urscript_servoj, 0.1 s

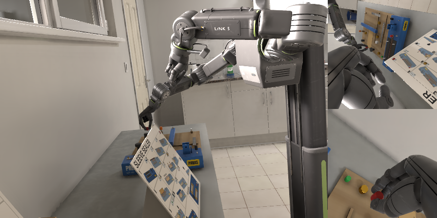R joints 46 55 -61 98 32 -67 66, 563 -315 166, -1 0 -100, 94 -34 -1, 7, tips 12 29 105, 21 48 106, 5 49 105, -8 35 49, -18 34 44. L joints 120 76 -108 112 121 -65 -92, 474 269 426, 57 -2 -82, 33 92 21, 0, tips 15 -31 90, 16 -48 92, 5 -37 63, -9 -34 56, -18 -33 50. Torso joints 849. Base. Camera 572 1226 535, -7 -98 -18, -99 9 -13
servoj([0.8015, 0.9651, -1.0628, 1.7084, 0.5594, -1.1649, 1.1532]) # right
rq_move(233) # right
set_thumb([0.012, 0.029, 0.105]) # right
set_index([0.021, 0.048, 0.106]) # right
set_middle([0.005, 0.049, 0.105]) # right
set_ring([-0.008, 0.035, 0.049]) # right
set_little([-0.018, 0.034, 0.044]) # right
servoj([2.0956, 1.3272, -1.8770, 1.9569, 2.1130, -1.1304, -1.6028]) # left
rq_move(255) # left
set_thumb([0.015, -0.031, 0.090]) # left
set_index([0.016, -0.048, 0.092]) # left
set_middle([0.005, -0.037, 0.063]) # left
set_ring([-0.009, -0.034, 0.056]) # left
set_little([-0.018, -0.033, 0.050]) # left
set_torso([0.849])
set_base([0.000, 0.000, 0.0000])

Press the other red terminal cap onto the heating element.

servoj([0.8816, 0.8721, -1.0761, 1.6320, 0.6302, -1.1078, 0.9510]) # right
rq_move(255) # right
set_thumb([0.013, 0.037, 0.103]) # right
set_index([0.019, 0.043, 0.104]) # right
set_middle([0.005, 0.046, 0.104]) # right
set_ring([-0.008, 0.036, 0.048]) # right
set_little([-0.018, 0.035, 0.044]) # right
rq_move(253) # left
set_thumb([0.014, -0.031, 0.090]) # left
set_index([0.015, -0.048, 0.092]) # left
set_ring([-0.008, -0.034, 0.055]) # left
set_base([0.000, 0.000, -0.0003])
